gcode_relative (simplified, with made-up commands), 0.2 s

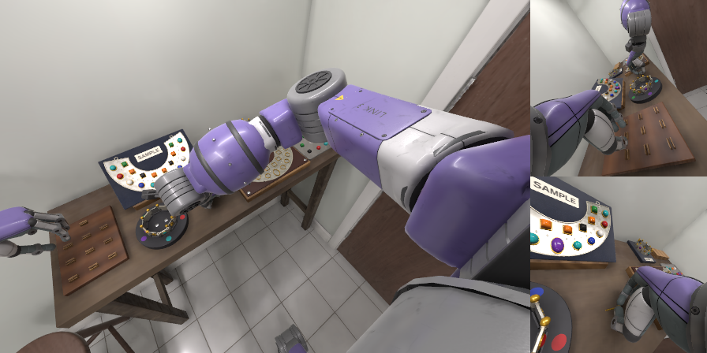R 492 -92 1, 0 0 -100, 71 -71 0, 0, tips 17 36 106, 19 54 108, 7 43 67, -10 41 59. L 538 245 74, 7 -19 -98, -31 93 -20, 16, tips 15 -31 124, 24 -61 125, 6 -62 125, -10 -40 66. Base. Head -34 52. Camera 149 -42 508, 51 -34 -79, -56 -83 0

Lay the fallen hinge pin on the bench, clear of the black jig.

T1 G91 G1 X-0.1 Y0.3 Z-1.3 A0.0 B0.0 C0.0 S0.1
T2 G91 G1 X0.0 Y0.0 Z0.0 A0.0 B0.0 C0.0 S15.6
